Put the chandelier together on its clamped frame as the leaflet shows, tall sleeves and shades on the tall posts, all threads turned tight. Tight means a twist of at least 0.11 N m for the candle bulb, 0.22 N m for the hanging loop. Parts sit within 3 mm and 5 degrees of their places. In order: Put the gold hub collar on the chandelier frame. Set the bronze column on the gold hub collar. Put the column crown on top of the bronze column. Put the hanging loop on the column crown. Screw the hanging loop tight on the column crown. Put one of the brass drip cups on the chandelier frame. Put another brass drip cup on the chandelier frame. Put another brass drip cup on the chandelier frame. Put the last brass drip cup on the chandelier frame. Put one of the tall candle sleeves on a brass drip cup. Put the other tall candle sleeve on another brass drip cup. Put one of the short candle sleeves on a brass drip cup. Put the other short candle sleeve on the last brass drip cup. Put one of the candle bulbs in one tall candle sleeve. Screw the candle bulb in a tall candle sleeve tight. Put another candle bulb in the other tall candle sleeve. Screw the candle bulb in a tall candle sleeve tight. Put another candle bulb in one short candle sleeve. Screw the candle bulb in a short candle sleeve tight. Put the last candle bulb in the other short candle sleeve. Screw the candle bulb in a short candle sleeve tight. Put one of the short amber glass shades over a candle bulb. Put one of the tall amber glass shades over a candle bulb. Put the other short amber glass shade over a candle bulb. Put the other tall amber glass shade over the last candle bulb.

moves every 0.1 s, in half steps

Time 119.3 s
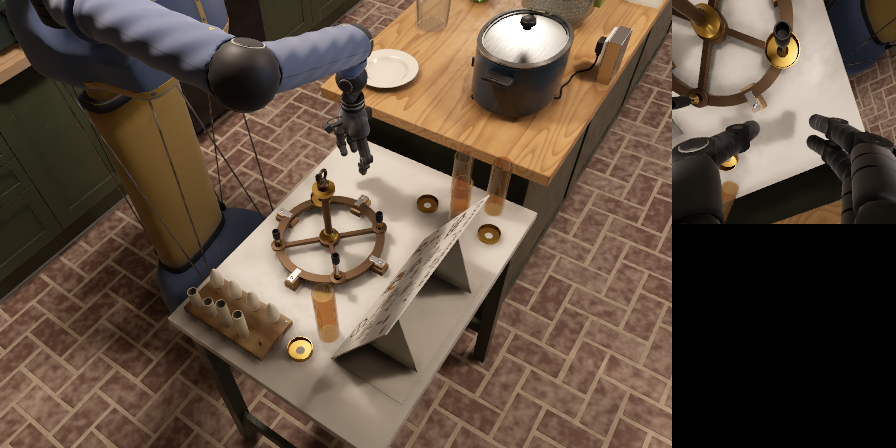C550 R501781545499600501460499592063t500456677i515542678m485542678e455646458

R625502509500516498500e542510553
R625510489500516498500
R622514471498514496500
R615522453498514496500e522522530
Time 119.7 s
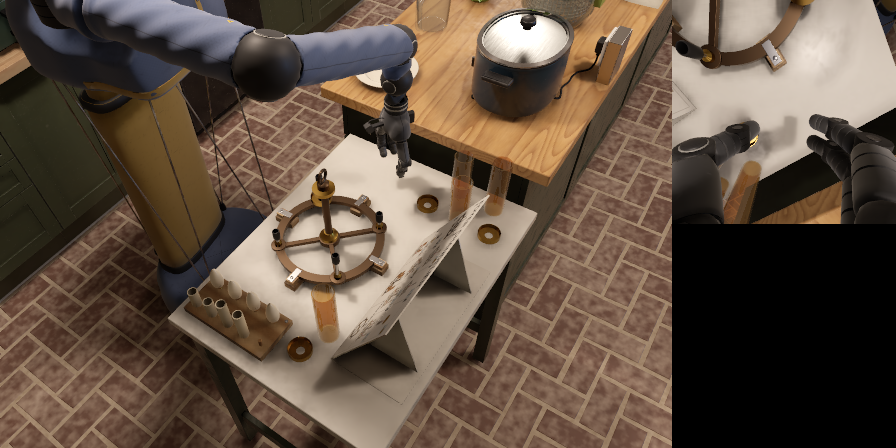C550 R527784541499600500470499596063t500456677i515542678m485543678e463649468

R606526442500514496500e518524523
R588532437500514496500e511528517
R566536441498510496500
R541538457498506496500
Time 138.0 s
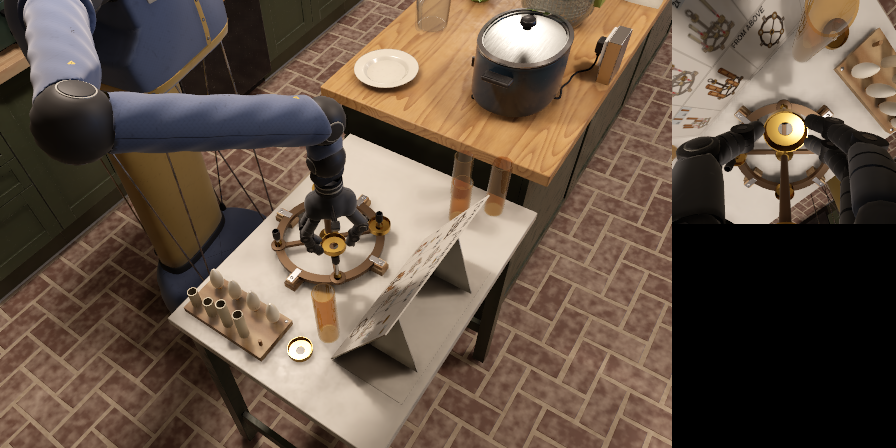C550 R484769464499600500400499491052t500463676i515536678m485538678e399634420

R502532500502500496500
R502538500
R500534502
R498522504
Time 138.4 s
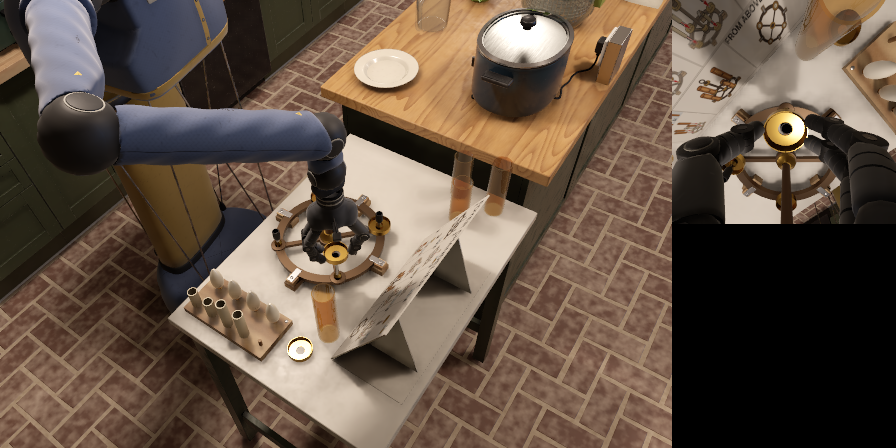C550 R485778463500600501400500491052t500463676i515536678m485538678e400639419

R498510504
hold
hold
hold
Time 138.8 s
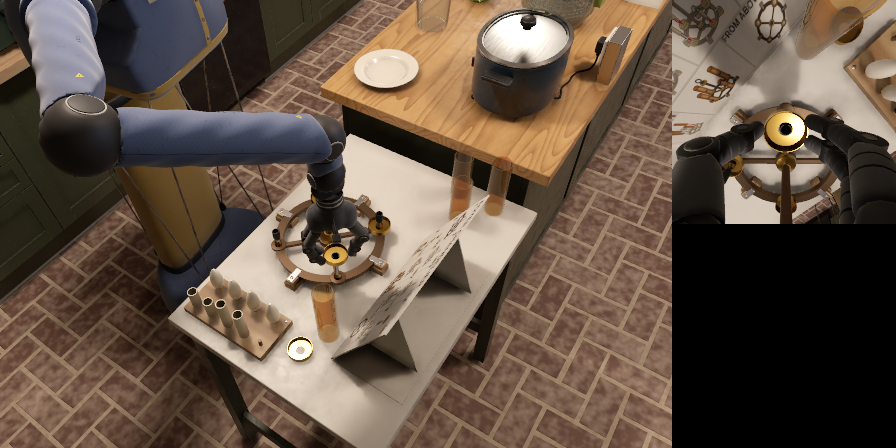C550 R485779463500600501400500491052t500463676i515536678m485538678e400640419

R500520502
R498544502500500498500
R498564502e512538503
R498570502e519540507
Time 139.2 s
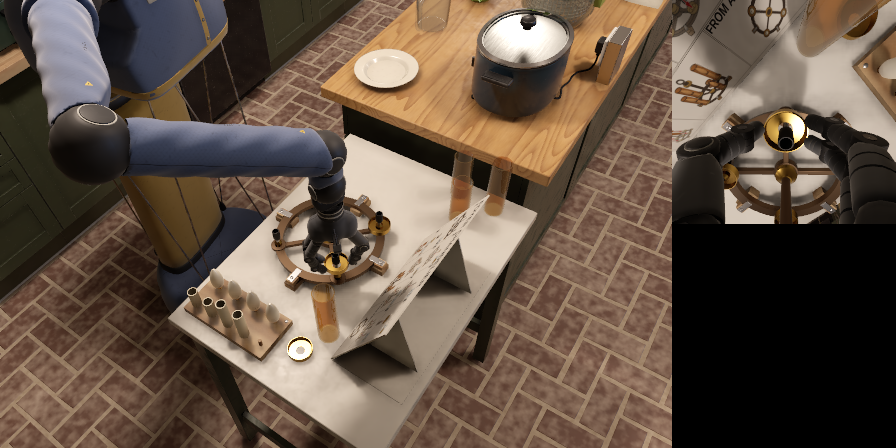C550 R484787463501600502400501491052t500463676i515536678m485538678e401645420

R500566502
R498552502
R496532502
R498516502
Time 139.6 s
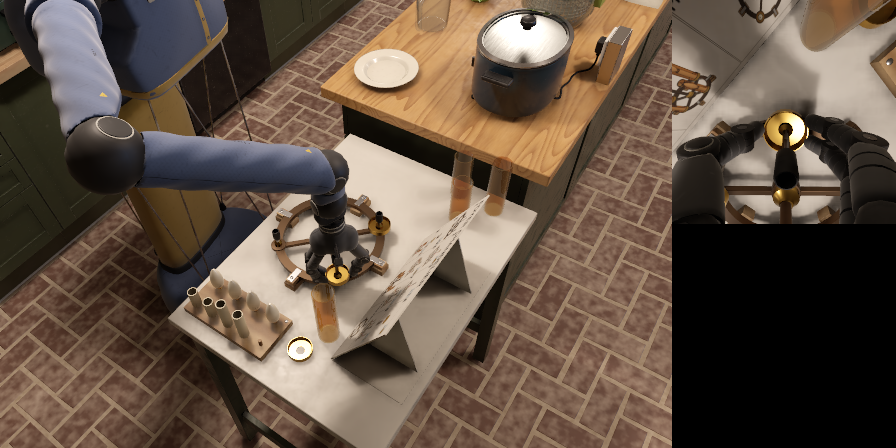C550 R484800463501600502400501491052t500463676i515536678m485538678e404651421

hold
R500500502
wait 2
R500496502t500505499i500496500m500496500
R500494502t500502500i500499500m500498500
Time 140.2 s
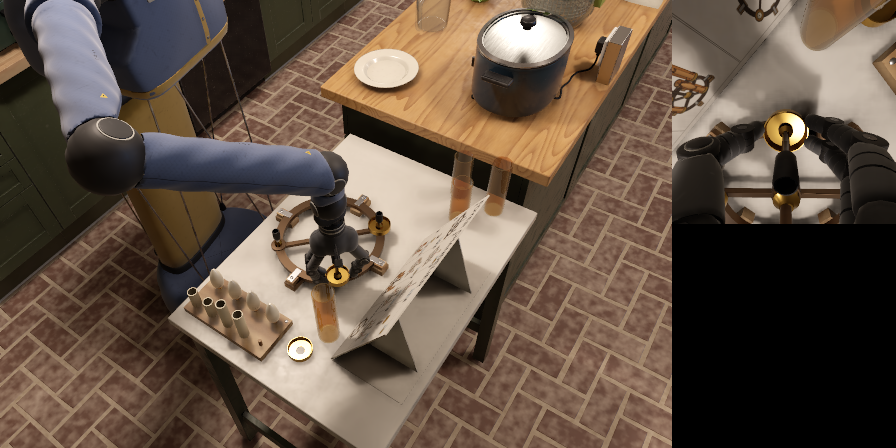C550 R484800463501600502400501491052t500463676i515537678m485539678e404652421

R500492502t500499500i500501500m500501500
R500488502t500498500i500502500m500502500
R498470502t500497500i500503500m500503500
R498450502498502500500t500496500i500504500m500504500
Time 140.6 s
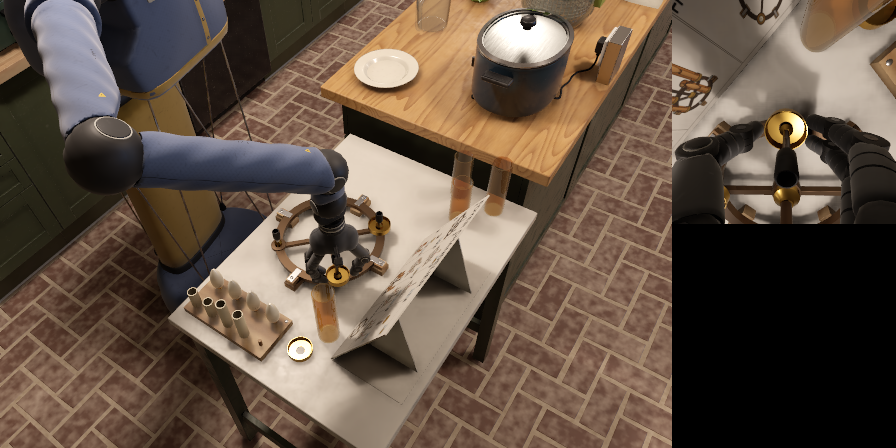C550 R485798463501600501400501491056t500461677i515539678m485541678e403651420

R493420492498518500500t500495500m500502500e471460488
R484398479500538500500e457452485
R473390458500554500500e434450479
R465390440500562502500i500501500
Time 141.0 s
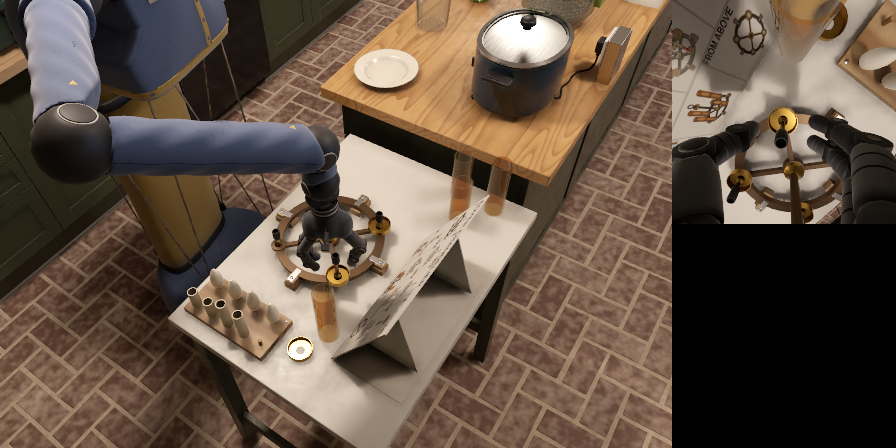C550 R482779458502600500401502514063t500456677i515541678m485543678e394641417

R458404425502568502500
R453418413502570502500
R448442402500572502500e416488482
R446466396500574502500e419500484
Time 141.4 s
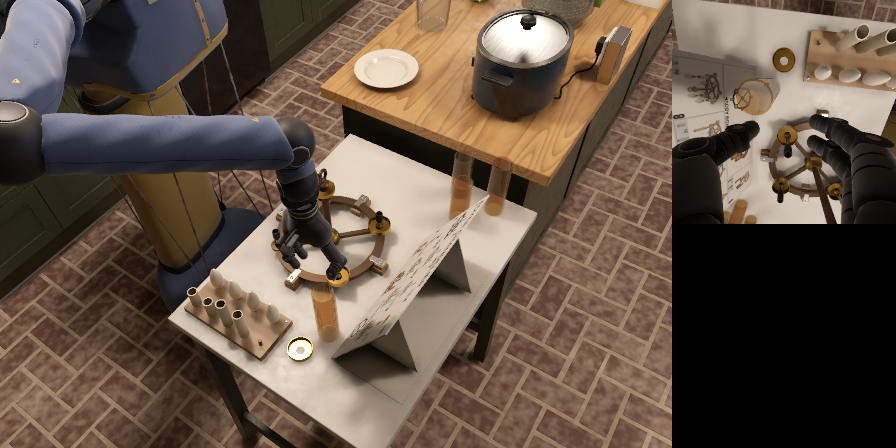C550 R473762440502600500420502560064t500456677i515542678m485543678e374636412

R448508400500572502500e435522487
R451552411500570502500e457538491
R465590434500568502500e479550494
R479606457500566500500e502558498
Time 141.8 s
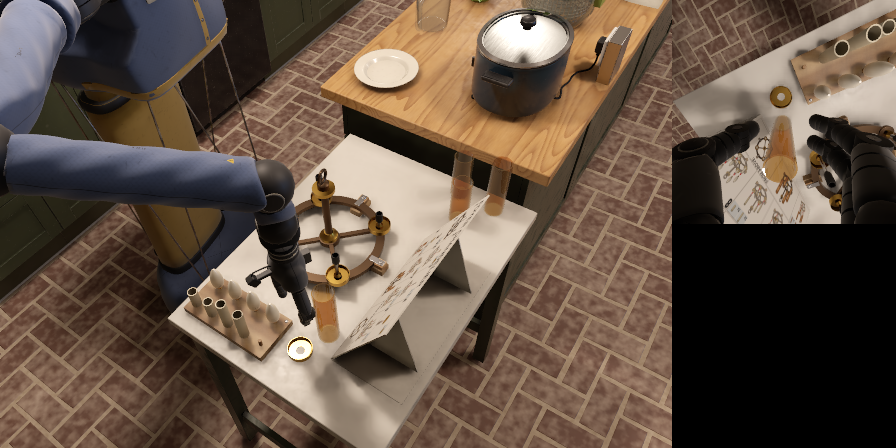C550 R463771421501600501461500592064t500456677i515542678m485543678e364642410

R486606477498558500500
R491596489498548500500
R496576498498532498500
R500554502498520498500
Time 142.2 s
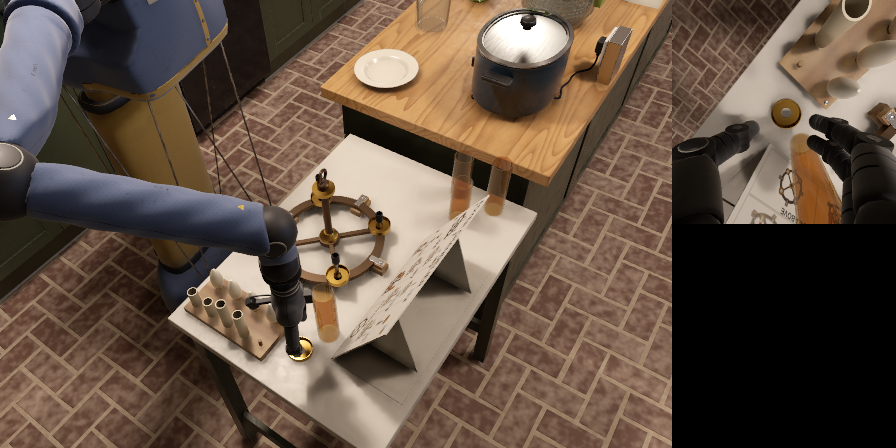C550 R461790417499600500493500600064t500456677i515542678m485543678e367653410

R500532504
R500516504
hold
R498498502
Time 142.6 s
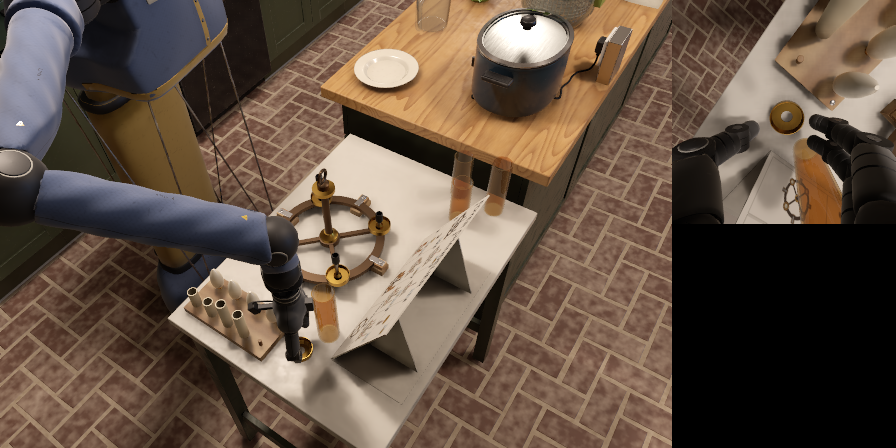C550 R461797417500600500499500600064t500456677i515542678m485543678e368656410

hold
hold
R498516506
R497536508e516520503
R497546508e524522504
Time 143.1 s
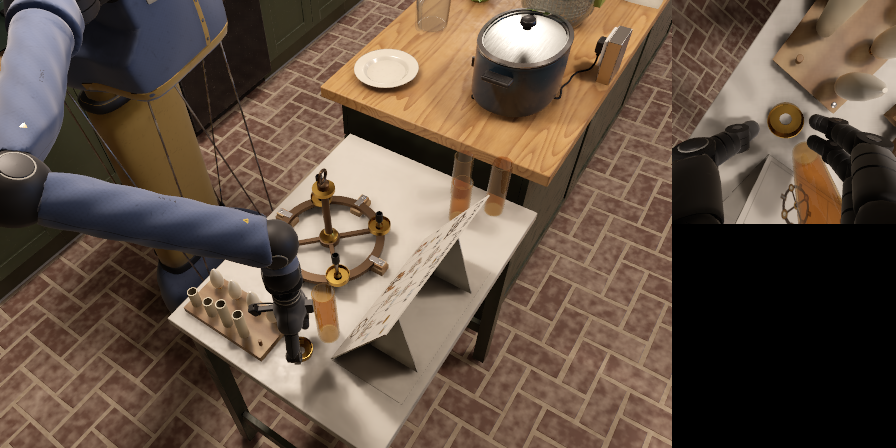C550 R461801418500600500499500600064t500456677i515542678m485543678e369657411

R500540504500500500500
R498530504
R498516504
R498502502
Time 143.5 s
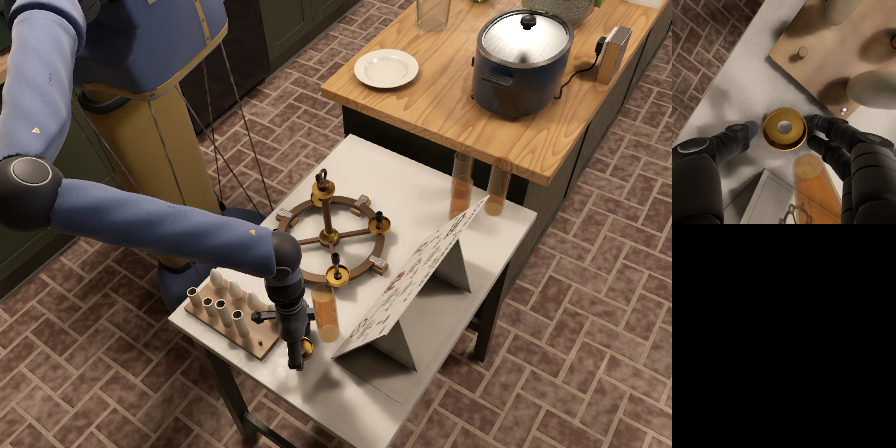C550 R461808418500600500499500600064t500456677i515542678m485543678e371660411

hold
hold
R500498502
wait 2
Rt500505500i500495500m500495500
